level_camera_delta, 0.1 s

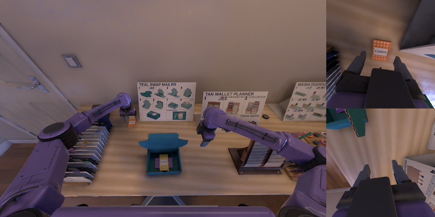R 221 581 291, 0 100 0, -3 0 100, 65. L -242 661 485, 0 100 0, 100 0 6, 82. Base. Head 0 48. Camera 714, 0 74 67, 100 0 0

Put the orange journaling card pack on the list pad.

R500500500 L499520505500496500500 B500500500 E500500
